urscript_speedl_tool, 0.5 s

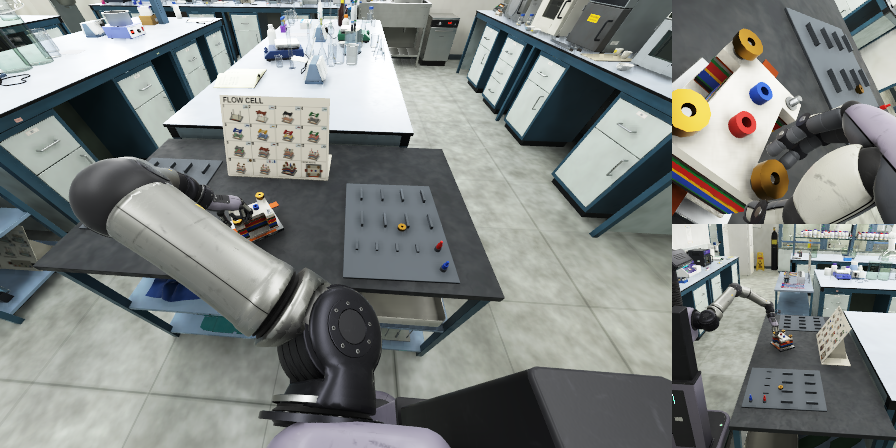R -288 508 458, 0 100 0, 92 0 40, 35, tips 10 13 105, 20 61 106, 5 61 105, -9 34 55. Base. Head -86 49. Camera 605, 0 75 66, 100 0 0

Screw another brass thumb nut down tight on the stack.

speedl(in_tool([-0.002, -0.002, 0.001, 0.01, 0.00, -1.33]), a=5)
rq_move(160)
set_thumb([0.002, 0.011, -0.002])
set_index([0.000, 0.000, 0.000])
set_middle([0.000, 0.000, 0.000])
set_ring([0.000, 0.000, 0.000])
set_base([0.000, 0.000, 0.000])
set_head([0.00, 0.00])
